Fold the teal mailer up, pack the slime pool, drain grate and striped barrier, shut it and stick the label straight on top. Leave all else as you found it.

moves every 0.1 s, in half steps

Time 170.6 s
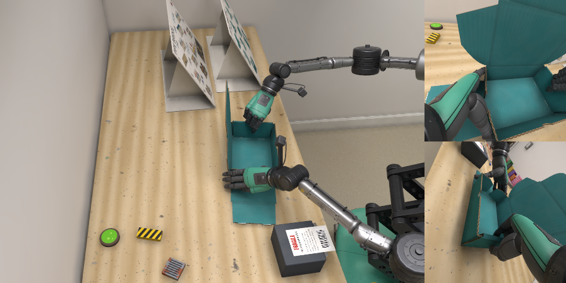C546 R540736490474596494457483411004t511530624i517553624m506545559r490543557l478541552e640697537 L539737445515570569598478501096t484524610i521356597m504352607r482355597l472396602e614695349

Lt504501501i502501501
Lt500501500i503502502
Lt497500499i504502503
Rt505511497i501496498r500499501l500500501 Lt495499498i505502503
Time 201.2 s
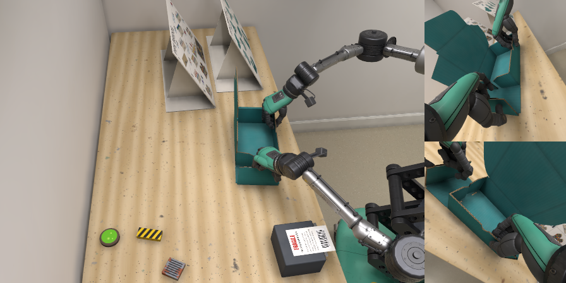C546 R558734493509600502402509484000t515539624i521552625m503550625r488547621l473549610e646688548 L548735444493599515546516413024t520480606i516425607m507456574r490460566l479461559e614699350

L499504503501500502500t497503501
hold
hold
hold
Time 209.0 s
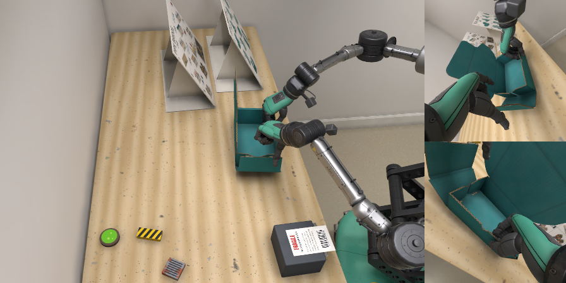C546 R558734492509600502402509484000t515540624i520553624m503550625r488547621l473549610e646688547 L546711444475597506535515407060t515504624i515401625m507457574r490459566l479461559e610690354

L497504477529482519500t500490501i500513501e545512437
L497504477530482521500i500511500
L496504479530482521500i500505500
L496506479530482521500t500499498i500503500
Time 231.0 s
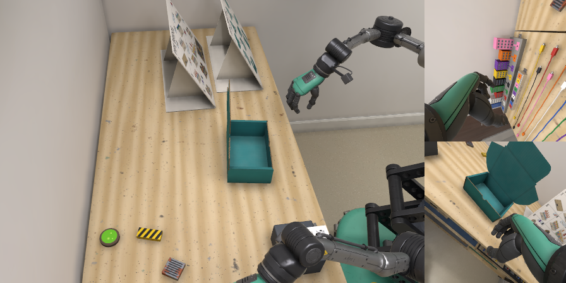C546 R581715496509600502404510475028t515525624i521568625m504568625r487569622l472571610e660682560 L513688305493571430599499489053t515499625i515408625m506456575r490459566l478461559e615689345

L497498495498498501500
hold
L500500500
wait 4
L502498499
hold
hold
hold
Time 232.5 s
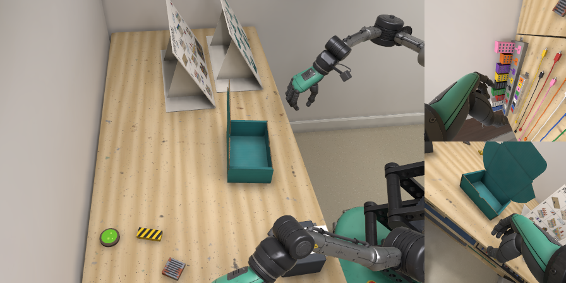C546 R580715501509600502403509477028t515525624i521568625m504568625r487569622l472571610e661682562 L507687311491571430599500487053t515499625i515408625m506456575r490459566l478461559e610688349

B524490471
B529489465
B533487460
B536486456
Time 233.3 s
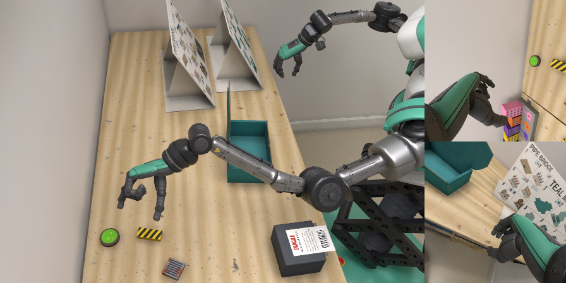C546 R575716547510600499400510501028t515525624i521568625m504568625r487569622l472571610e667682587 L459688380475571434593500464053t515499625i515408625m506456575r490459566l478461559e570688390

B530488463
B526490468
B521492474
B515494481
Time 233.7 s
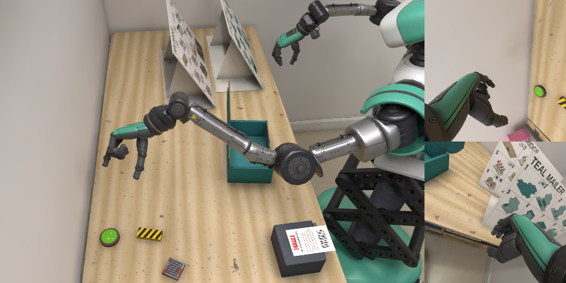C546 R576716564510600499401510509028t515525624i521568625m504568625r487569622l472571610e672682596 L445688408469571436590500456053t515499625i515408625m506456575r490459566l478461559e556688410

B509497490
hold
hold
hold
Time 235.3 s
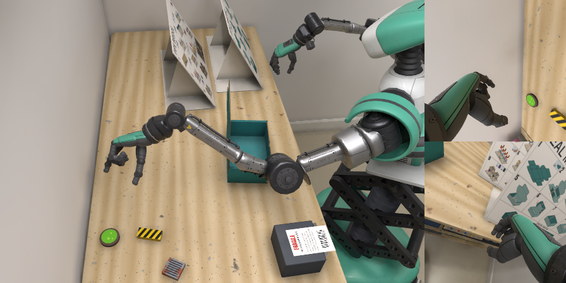C546 R576730566510599498401510511028t515525624i521568625m504568625r487569622l472571610e669705598 L443703412469571436589499455053t515499625i515408625m506456575r490459566l478461559e552703414

R501536499e483572503 L503534497500500500500e490554499
R500532497e480574504 L501532499e489554500
R500524497e476574502 L503522500e486552501
R501508499501500501500e476558500 L504506498501500501500e489536500
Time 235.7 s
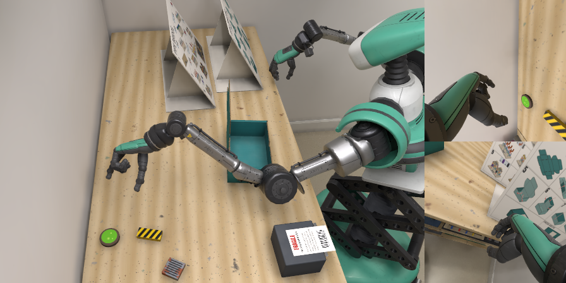C546 R576737566510599498401510511028t515525624i521568625m504568625r487569622l472571610e665720599 L444709412469571437589499455053t515499625i515408625m506456575r490459566l478461559e549715414

R503496500e486530498 L503494497
hold
L504498498
hold
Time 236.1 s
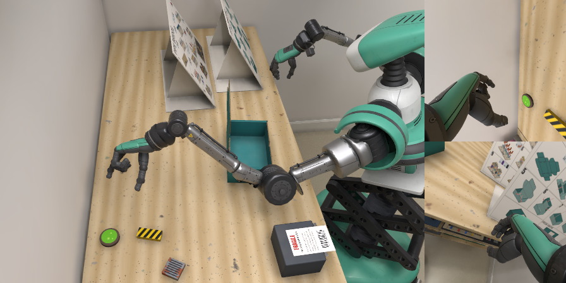C546 R576735566509600499401509511028t515525624i521568625m504568625r487569622l472571610e664724598 L444707411468571437589500455053t515499625i515408625m506456575r490459566l478461559e549716414

hold
E510497
E532491
E564482
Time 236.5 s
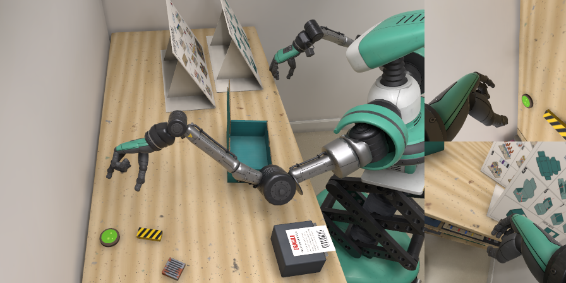C546 R576736566509600499401509511028t515525624i521568625m504568625r487569622l472571610e664724598 L444707412469571437589500455053t515499625i515408625m506456575r490459566l478461559e549716414

E598473
E626465
E645460
E653457
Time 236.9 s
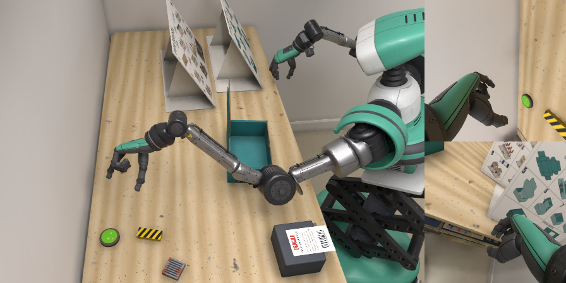C546 R576736566509600499401509511028t515525624i521568625m504568625r487569622l472571610e664724598 L444708412469571437589500455053t515499625i515408625m506456575r490459566l478461559e549716414

E649458
E634463
E608470
E574480
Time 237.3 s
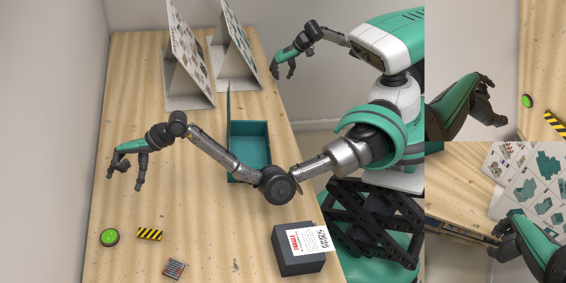C546 R576736566509600499401509511028t515525624i521568625m504568625r487569622l472571610e664724598 L444708412469571437589500455053t515499625i515408625m506456575r490459566l478461559e549716414

hold
hold
hold
hold
hold
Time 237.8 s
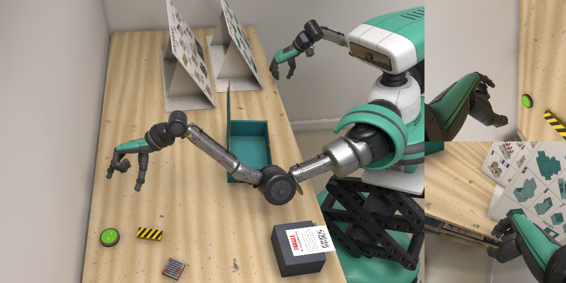C546 R576736566509600499401509511028t515525624i521568625m504568625r487569622l472571610e664724598 L444708412469571437589500455053t515499625i515408625m506456575r490459566l478461559e549716414

hold
hold
L485526470
L467552440
L458568426
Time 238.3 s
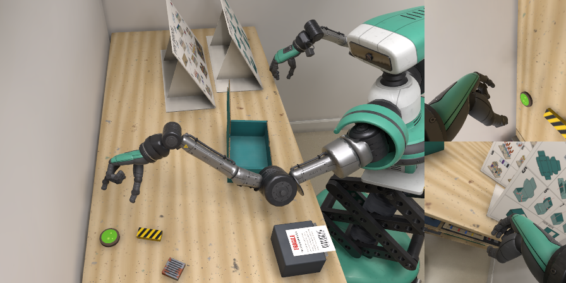C546 R576736566509600499401509511028t515525624i521568625m504568625r487569622l472571610e664724598 L440715404469571437589499455053t515499625i515408625m506456575r490459566l478461559e549716413

L459566428499500502500
L464558437
L471548446
L479534463
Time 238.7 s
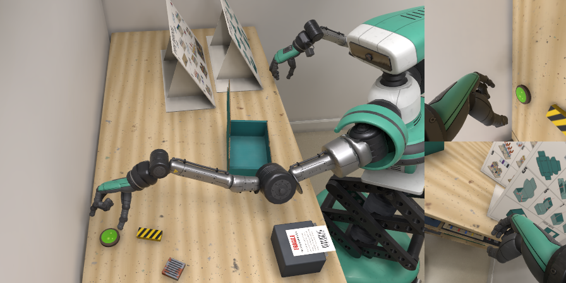C546 R576736566509600499401509511028t515525624i521568625m504568625r487569622l472571610e664724598 L432726392469571437590499455053t515499625i515408625m506456575r490459566l478461559e548714414

L486522477
L492510488
hold
hold
L501500498
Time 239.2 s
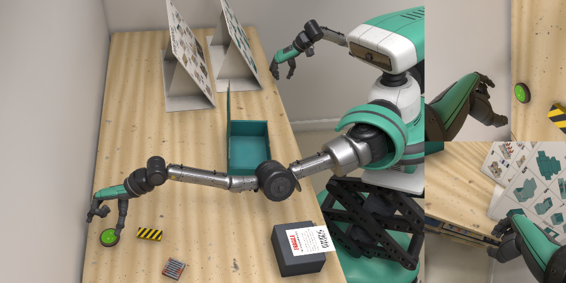C546 R576736566509600499401509511028t515525624i521568625m504568625r487569622l472571610e664724598 L431728390468571437589500455053t515499625i515408625m506456575r490459566l478461559e547712415

hold
hold
L508528512502498501500
L516556524
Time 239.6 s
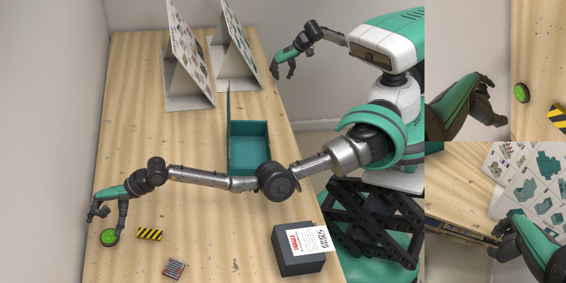C546 R576736566509600499401509511028t515525624i521568625m504568625r487569622l472571610e664724598 L431730390469571437590500456053t515499625i515408625m506456575r490459566l478461559e548714414

L513568521
L505558509
L501544503
L502532501
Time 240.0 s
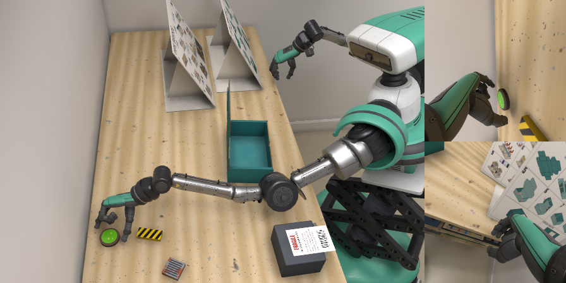C546 R576736566509600499401509511028t515525624i521568625m504568625r487569622l472571610e664724598 L433743393469571437590500456053t515499625i515408625m506456575r490459566l478461559e551722412

L501518498
hold
hold
hold
Lt500496500i500504500
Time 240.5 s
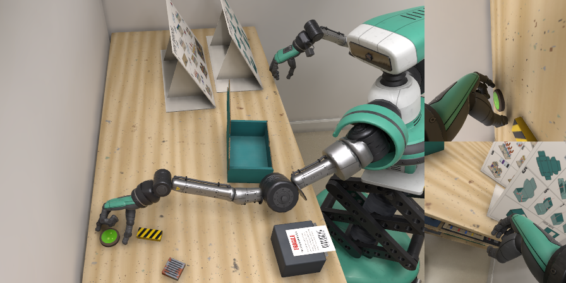C546 R576736566509600499401509511028t515525624i521568625m504568625r487569622l472571610e664724598 L433745393469571437590500456053t515499625i515408625m506456575r490459566l478461559e551723412

L502500501
Lt500496500i500504500
Lt500496500i500505500
Lt500496500
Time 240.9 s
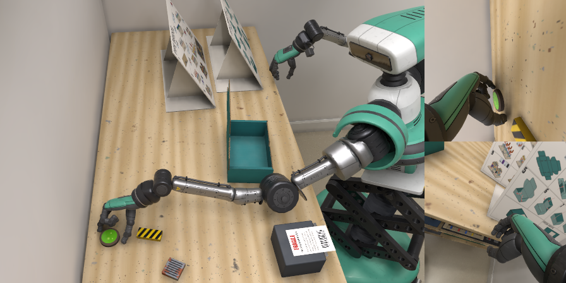C546 R576736566509600499401509511028t515525624i521568625m504568625r487569622l472571610e664724598 L433745393469571437590500456044t515494625i515414625m506456575r490459566l478461559e552723412

Lt500496500i500505500
Lt500497500i500505500
Lt500497500i500505500
Lt500497500i500505500
Lt500497500i500505500
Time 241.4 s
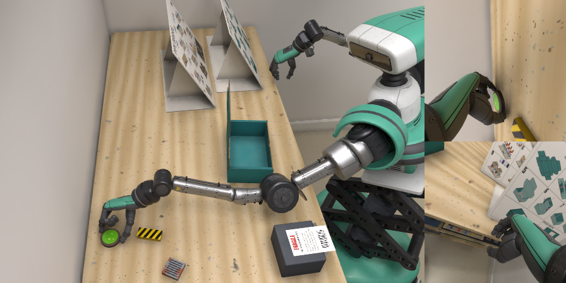C546 R576736566509600499401509511028t515525624i521568625m504568625r487569622l472571610e664724598 L433745393469571437590500456037t515490625i515420625m506456575r490459566l478461559e552723412

Lt500496500i500505500
Lt501500500i500501500
Lt501494499i501506499m500500498r500500499
Lt501489499i501511498m500500497r500500497l501500497
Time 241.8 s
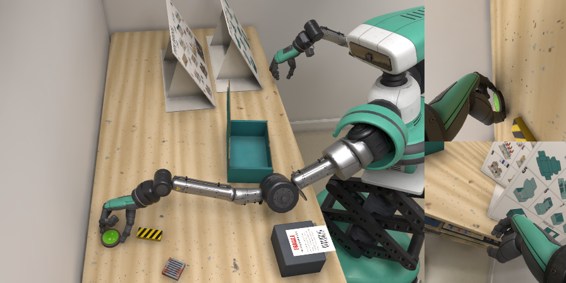C546 R576736566509600499401509511028t515525624i521568625m504568625r487569622l472571610e664724598 L433745393469571437590500456034t515489624i515423625m506456574r490459565l478461559e552723412

Lt500485499i501514498m500500497
Li501513498m500500497r500500497
Lt501484498i502515497m500500497r500500497l501499498
Lm500500497l501499498
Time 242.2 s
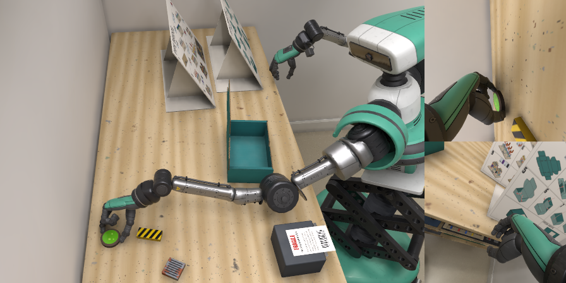C546 R576736566509600499401509511028t515525624i521568625m504568625r487569622l472571610e664724598 L433745393469571437590500456033t515487624i515424625m506456570r490459561l479460556e552723412

Lt501485498m500500497r500500497l500500498
Li501515498m500500497l500500498
Lm500500497r500500497l500500498
hold
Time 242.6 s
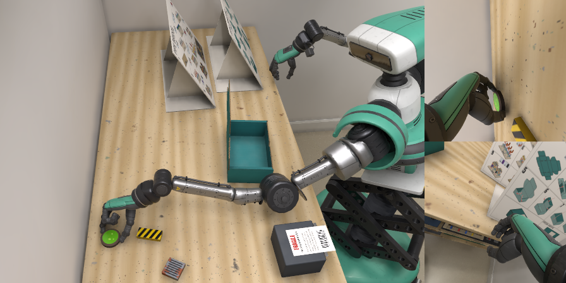C546 R576736566509600499401509511028t515525624i521568625m504568625r487569622l472571610e664724598 L433745393469571437590500456033t515487624i515424625m506456566r491460558l479460553e552723412

Lm500500497r499499498l500499498
hold
hold
Lm500499499r500499499l500499499
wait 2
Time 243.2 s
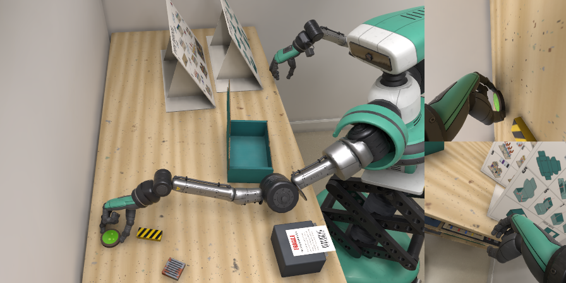C546 R576736566509600499401509511028t515525624i521568625m504568625r487569622l472571610e664724598 L433745393469571437590500456033t515487624i515424625m506455563r490458556l478458551e552723412

L500474500
L500452500
L500442500
L500452500
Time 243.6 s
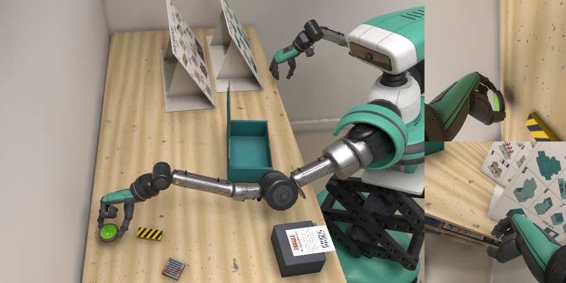C546 R576736566509600499401509511028t515525624i521568625m504568625r487569622l472571610e664724598 L433736393469571437590501456033t515487624i515424625m506455563r490458556l478458551e551720412

L500466500
L500480500
L500488500
hold
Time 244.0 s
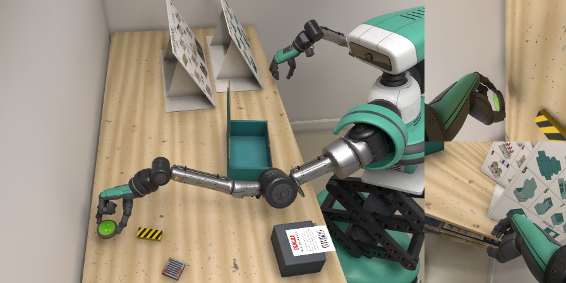C546 R576736566509600499401509511028t515525624i521568625m504568625r487569622l472571610e664724598 L433733393469571437590500456033t515487624i515424625m506455563r490458556l478458551e550718413

hold
hold
R501492498 L503492499
R501476498e502478496 L503476499502500501500e504476502
R503458499501500503500e510454491 L503456499e505448504
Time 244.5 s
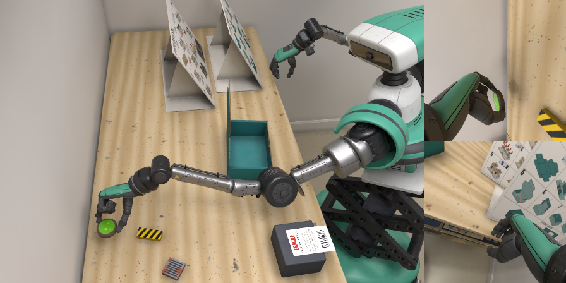C546 R576732566509600499401509511028t515525624i521568625m504568625r487569622l472571610e663723598 L433730393469571437590501456033t515487624i515424625m506455563r490458556l478458551e550717413

R503442499e514438488 L503438499501500503500e506430507
R505442498e509440489 L505440498e505428509
R501452498e507446488 L500452500e504432510
R497460501e509448489 L499460502e504434510
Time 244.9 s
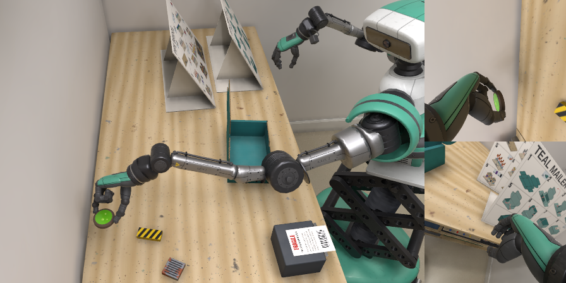C546 R576721566508600499401508511028t515525624i521568625m504568625r487569622l472571610e665710596 L433718392468571437590502456033t515487624i515424625m506455563r490458556l478458551e551702414

R499462502e511450489 L500464500e506434511
R502460501e511448489 L500460500e505428513
R503464499501500498500e509450489 L500466500e504424517
R500474500e512454488 L499474502e503418519
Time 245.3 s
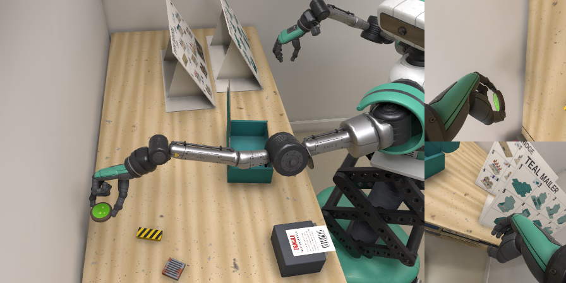C546 R576713566509600499401509511028t515525624i521568625m504568625r487569622l472571610e667699593 L433710392468571437590502456033t515487624i515424625m506455563r490458556l478458551e552687417

R497490501498500499500e510470491 L498492504499500497500e502440516
R499502502 Le501472509
hold
R497496501
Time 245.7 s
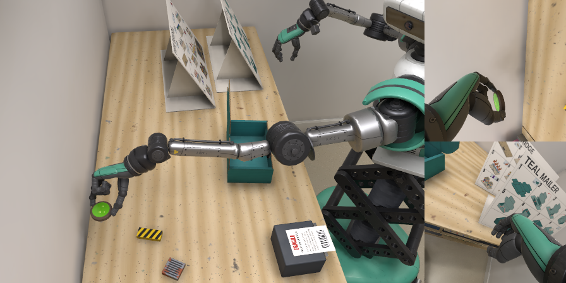C546 R576713566510600498401510511028t515525624i521568625m504568625r487569622l472571610e669696592 L433710393469571437590500456033t515487624i515424625m506455563r490458556l478458551e552679419

hold
E499500
E490512
E470538
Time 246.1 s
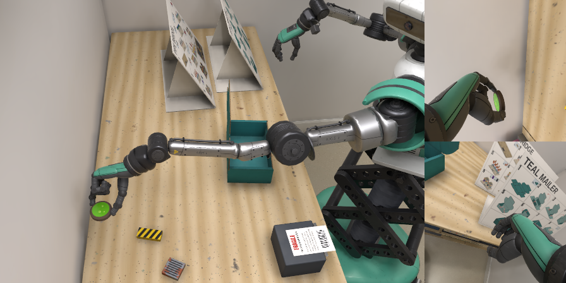C546 R576713566509600498401509511028t515525624i521568625m504568625r487569622l472571610e669696593 L433710393469571437590500456033t515487624i515424625m506455563r490458556l478458551e552679419

E446569
E429591
E428592
Lt500485498r500499499 E446570
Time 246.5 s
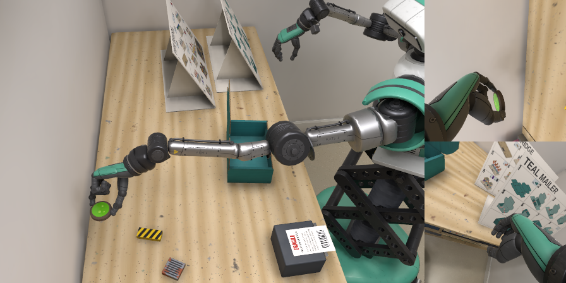C546 R576713566509600498401509511028t515525624i521568625m504568625r487569622l472571610e669696593 L433710393469571437590500456033t515487624i515424625m506455563r490458556l478458551e552679419

hold
hold
hold
hold
hold
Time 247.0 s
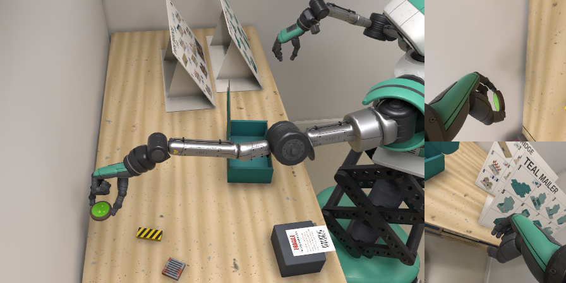C546 R576713566509600498401509511028t515525624i521568625m504568625r487569622l472571610e669696593 L433710393469571437590500456033t515487624i515424625m506455563r490457556l478458551e552679419

hold
L502500500
L518500503
L536502507502498500500
L548502508
